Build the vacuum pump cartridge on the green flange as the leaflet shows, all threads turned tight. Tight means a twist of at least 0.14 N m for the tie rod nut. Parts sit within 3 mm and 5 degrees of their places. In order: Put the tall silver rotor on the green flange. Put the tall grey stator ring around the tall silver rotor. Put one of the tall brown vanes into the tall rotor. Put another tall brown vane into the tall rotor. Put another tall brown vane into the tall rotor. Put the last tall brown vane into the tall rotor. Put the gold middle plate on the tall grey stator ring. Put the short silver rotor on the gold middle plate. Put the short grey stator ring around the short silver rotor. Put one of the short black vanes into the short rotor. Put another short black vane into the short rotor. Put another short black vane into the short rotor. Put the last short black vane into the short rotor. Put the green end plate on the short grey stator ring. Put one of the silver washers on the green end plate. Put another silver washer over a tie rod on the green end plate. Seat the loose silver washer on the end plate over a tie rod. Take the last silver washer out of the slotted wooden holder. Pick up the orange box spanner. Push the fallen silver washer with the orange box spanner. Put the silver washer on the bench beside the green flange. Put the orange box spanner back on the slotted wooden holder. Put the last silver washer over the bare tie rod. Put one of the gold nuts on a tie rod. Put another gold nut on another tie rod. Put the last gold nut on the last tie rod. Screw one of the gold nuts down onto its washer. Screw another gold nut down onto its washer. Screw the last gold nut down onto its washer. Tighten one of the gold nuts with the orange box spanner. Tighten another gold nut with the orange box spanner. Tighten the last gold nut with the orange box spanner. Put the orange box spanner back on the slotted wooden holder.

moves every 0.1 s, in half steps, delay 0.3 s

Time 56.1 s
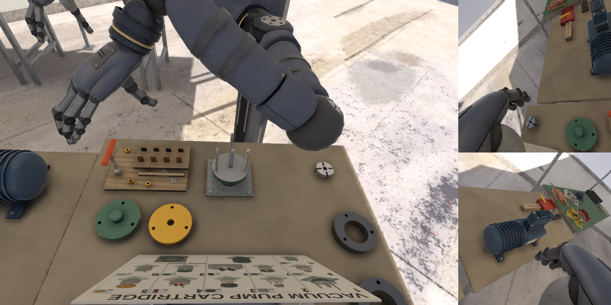C549 R399579419500600500416500446096t515488623i521606624m504606625r487607622l472604602e393553506 L455577334500600501581500559096t515524616i521387620m504385620r487384617l472393600e543570331

L478530442501480502500t500492504i500510500m500512500r500512500
L477532438501480502500t500493504i500506499m500505500r500505500
L479534437501478502500t500489503i500501499m500505500r500504500l500502501
L477534438499478503500t500489502i500501500l500503502
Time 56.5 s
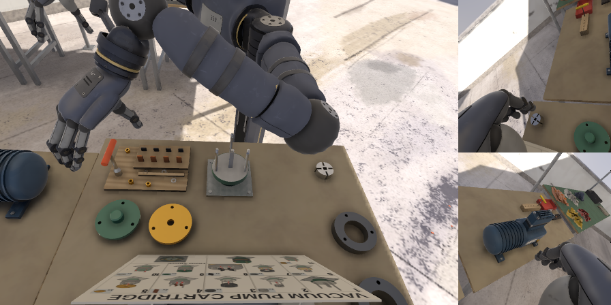C549 R399579419500600500416500446096t515488623i521606624m504606625r487607622l472604602e393553506 L451583323499600502573499569096t515517620i521404627m504401625r487402622l472402606e541573330

L477534438499478503500t500491501
L477534438501478502500t500494500
L476534436501478502500t500497501m500501500
L477536438499476503500t500490501i500505500m500503500
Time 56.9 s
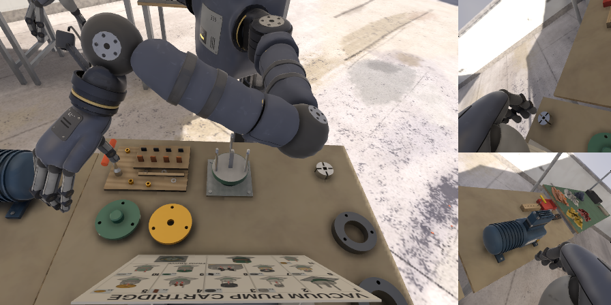C549 R399579419500600500416500446096t515488623i521606624m504606625r487607622l472604602e393553506 L446591307497600503559499581080t515503624i521408626m504408625r488407622l472406608e536575330

L478538440499476503500t500497500i500501500m500501500e470506501
L480540441499476503500t500491500i500503500m500502500e470502501
L481544443499476503500t500503499i500497500m500499500e468506502
L480546446499476503500e465514505
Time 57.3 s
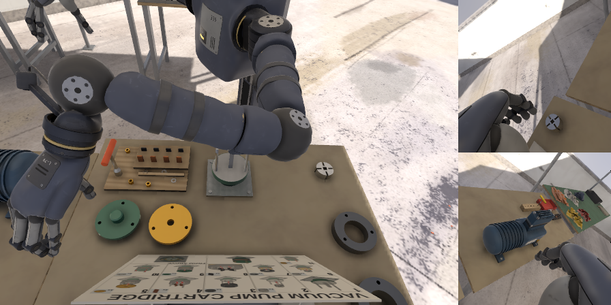C549 R399579419500600500416500446096t515488623i521606624m504606625r487607622l472604602e393553506 L441599295495600503546499589071t515496625i521411626m504409625r488407622l472408608e529577330

L481552450499476503500
L482558456499474503500t500502500m500499500
L484562462499474503500
L489564469498476504500
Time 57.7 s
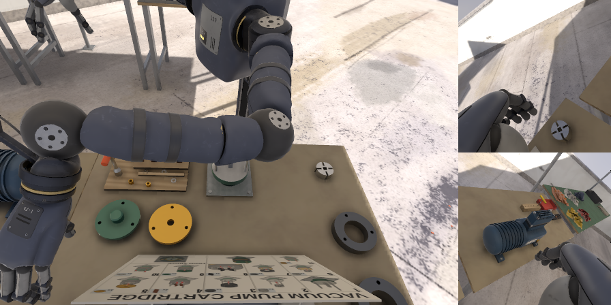C549 R399579419500600500416500446096t515488623i521606624m504606625r487607622l472604602e393554506 L436610281493600503527499596074t515497624i521408626m504409625r488407622l472408608e521580331

L491564472498476504500
L491564477499476503500
L493562483499478503500
L495554489498482501500
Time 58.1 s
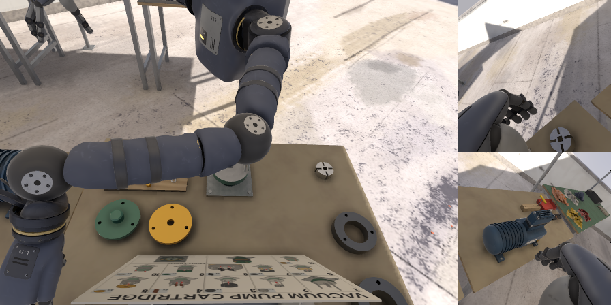C549 R399579419500600500416500446096t515488623i521606624m504606625r487607622l472604602e393554506 L433624274490599501508500600075t515498624i521408626m504408625r488407622l472408608e513585333

L498548494498484501500
L501540497499486503500
L499534498501490502500
L499526498500492500500
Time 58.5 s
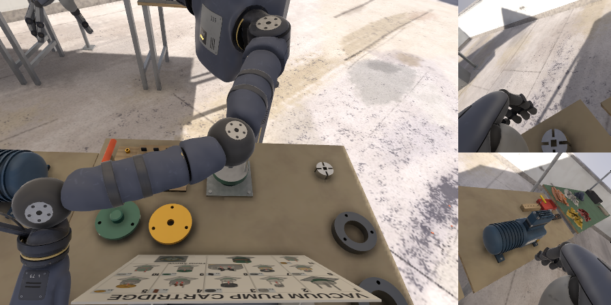C549 R399579419500600500416500446096t515488623i521606624m504606625r487607622l472604602e393554506 L432637271489599499493500600075t515498624i521408626m504408625r488407622l472408608e507589336

L500522500498494501500
L501514502498496501500
L502504499500498500500
L500498500
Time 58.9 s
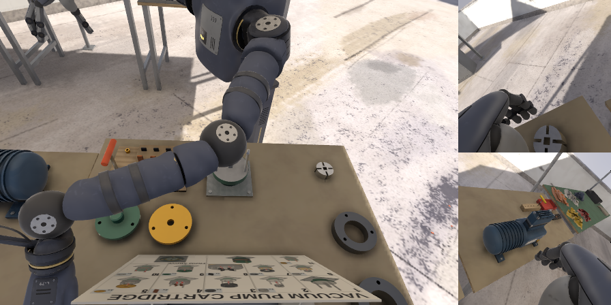C549 R399579419500600500416500446096t515488623i521606624m504606625r487607622l472604602e393554506 L432643271488599498486500599075t515498624i521408626m504408625r488407622l472408608e505592337

hold
hold
hold
L501514497
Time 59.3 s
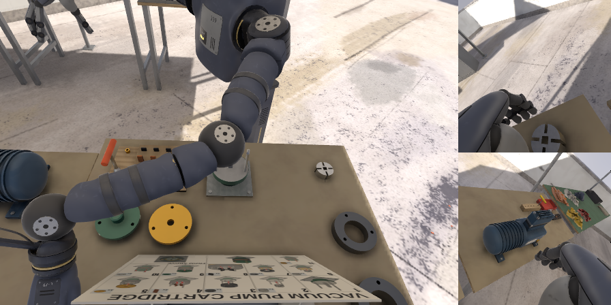C549 R399579419500600500416500446096t515488623i521606624m504606625r487607622l472604602e393554506 L432644271488599498485500599075t515498624i521408626m504408625r488407622l472408608e504592338

L501530494
L501538494e490506507
L501536497
L500532500
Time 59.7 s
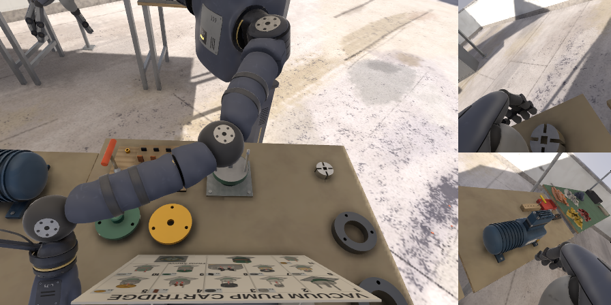C549 R399579419500600500416500446096t515488623i521606624m504606625r487607622l472604602e393554506 L432648270488599498485500599075t515498624i521408626m504408625r488407622l472408608e504593338

L501526502
L500512500
hold
hold
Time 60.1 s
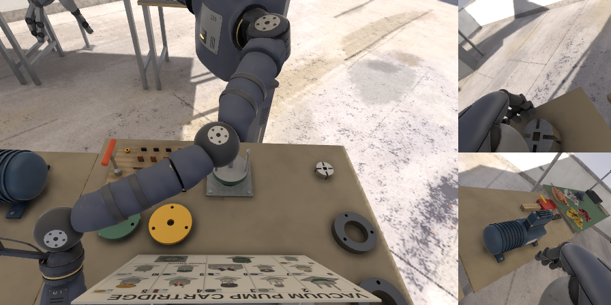C549 R399579419500600500416500446096t515488623i521606624m504606625r487607622l472604602e393553506 L432654269488599498485500599075t515498624i521408626m504408625r488407622l472408608e502595340

hold
hold
hold
L498498501
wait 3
Lt500491500i500507500m500508500r500508500l500509501
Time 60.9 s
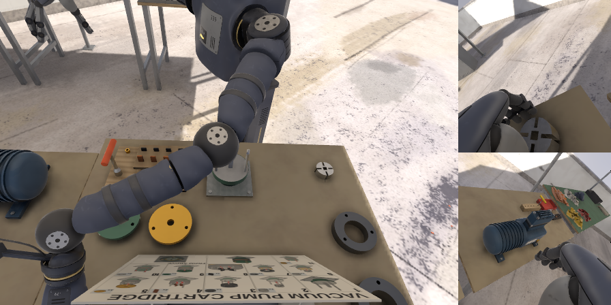C549 R399579419500600500416500446096t515488623i521606624m504606625r487607622l472604602e393553506 L432654270488599498485500599075t515498624i521408626m504408625r488407622l472408608e502595340

Lt500488500i500511500m500512500r500512500l500512501
Lt500488500i500511500m500512500r500512500l500512500
Lt500489500i500511500m500512500r500512500l500504500
Lt500499500i500501500m500501500r500504500
Lt501484498i500506499m500503499
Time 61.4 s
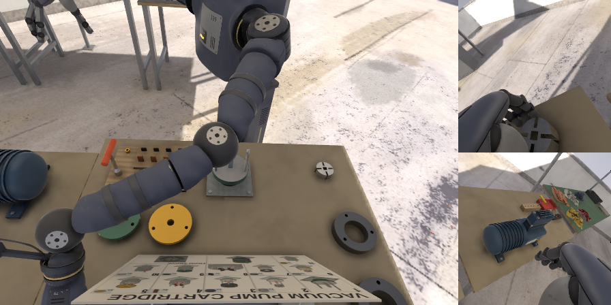C549 R399579419500600500416500446096t515488623i521606624m504606625r487607622l472604602e393553506 L432654269488599498485500599055t515488624i521418626m504418625r488418622l472420609e502595340

Lt502467492i500514498m500507498
Lt503460488i500519496m500511497
Li499520496
L502498499t504460486i499525494m501518496r500505500l500506500
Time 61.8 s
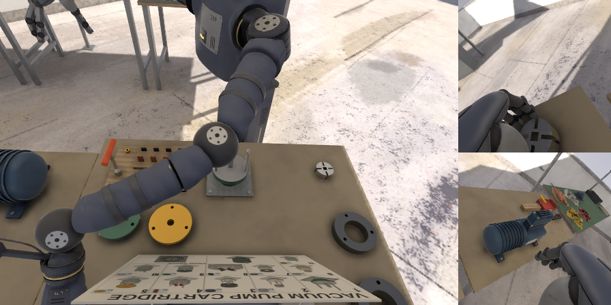C549 R399579419500600500416500446096t515488623i521606624m504606625r487607622l472604602e393553506 L432654270488599498485500599049t515483624i521420626m504419625r488423622l472420609e502595340

L502494499i499526494
L500492500
L500488500r500506499
L498484501t503462487i499524495
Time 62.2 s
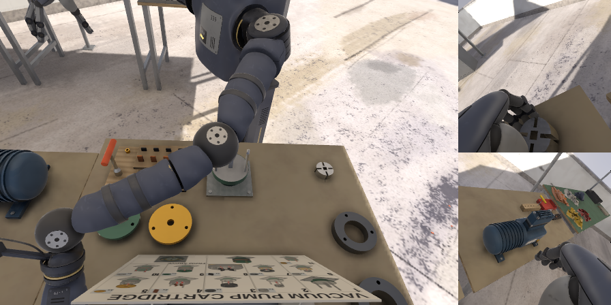C549 R399579419500600500416500446096t515488623i521606624m504606625r487607622l472604602e393553506 L432654270488599498485500599048t515482624i522421625m504419625r487426622l472425609e502595340

L501478502500502500500t503464488i499523495m500517496
L501472502500504500500t502465489i499522495m500516496
L503462501500510500500t502467490i498520496m501515496r501503500
L502456503500516500500t502468491m501514497r501502500
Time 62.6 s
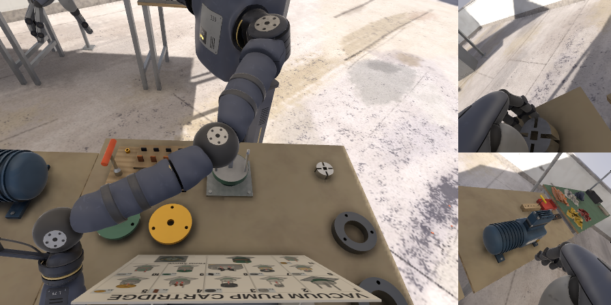C549 R399579419500600500416500446096t515488623i521606624m504606625r487607622l472604602e393553506 L432652270488599499486500599048t516483624i522421625m504420626r487428622l472426609e502595339

L503448505500522500500t502469492i499519497r501501500
L506442508500526500500
L509434513500532500500
L511430519500536500500t501469492i499518497
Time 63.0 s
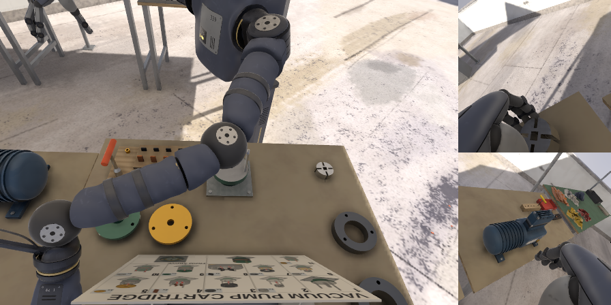C549 R399579419500600500416500446096t515488623i521606624m504606625r487607622l472604602e393553506 L432642270488599501500499600048t516483624i521421626m504420626r487428622l472426609e508592336

L515430526500540500500t501470492m501513497
L519434535500542500500e562474485
L524440542501542502500
L528446549501544502500t501468492
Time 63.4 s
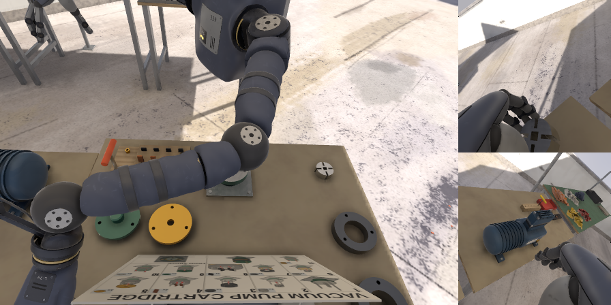C549 R399579419500600500416500446096t515488623i521606624m504606625r487607622l472604602e393553506 L435630274489599503524500597048t516484624i521421626m504420626r488428622l472426609e519588333

L531454556500544500500
L535462563500542500500
L538468571502542499500
L543474577502544499500
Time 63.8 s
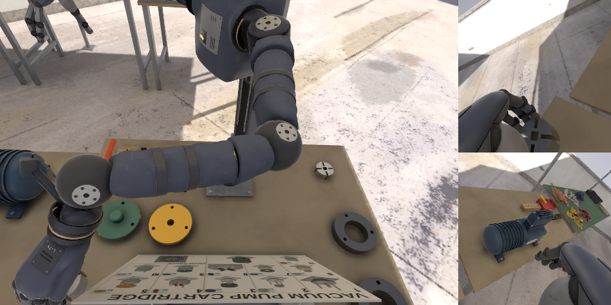C549 R399579419500600500416500446096t515488623i521606624m504606625r487607622l472604602e393553506 L440619284490599506554500584048t515484624i521421626m504420626r488428622l472426609e533584331

L543480582503544501500
L546482585503544501500
L548484586502544499500
L551484582500542500500
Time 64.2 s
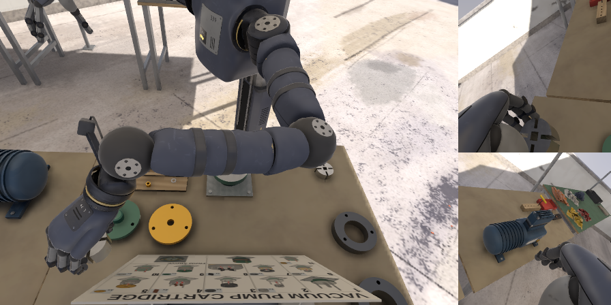C549 R399579419500600500416500446096t515488623i521606624m504606625r487607622l472604602e393554506 L449614301493599509579500562048t515484625i521421626m504420626r488428622l472426609e549581332

L552486581503542501500
L556484578503544501500
L561484575502544499500
L564484573502544499500
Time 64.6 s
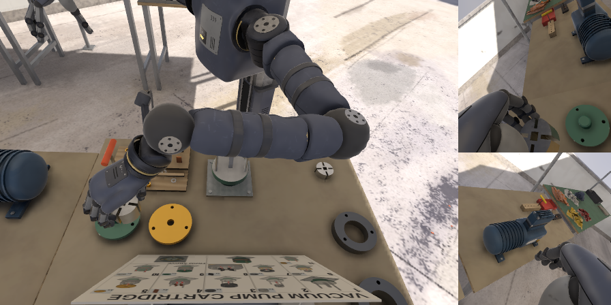C549 R399579419500600500416500446096t515488623i521606624m504606625r487607622l472604602e393554506 L462611321497599511596500529048t515484625i521421626m504420626r488428622l472426609e563577336

L567486570502544499500
L569484567502542499500
L573484564503542501500
L574484563503544501500t503468491e553480539
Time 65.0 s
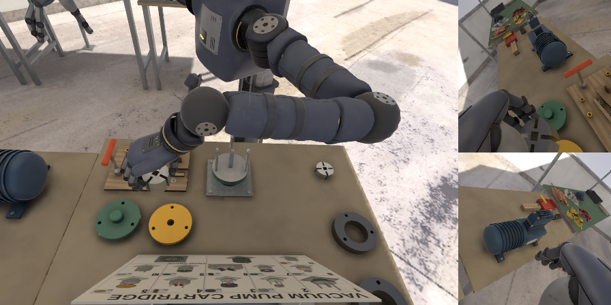C549 R399579419500600500416500446096t515488623i521606624m504606625r487607622l472604602e393553506 L474608335500599511600500499048t515484625i521421626m504420626r488428622l472426609e576571342

L573484562502544499500
L573484562502542499500
L573486562502542499500t502467490i499519496m500514496r500502499
L573488562502544499500
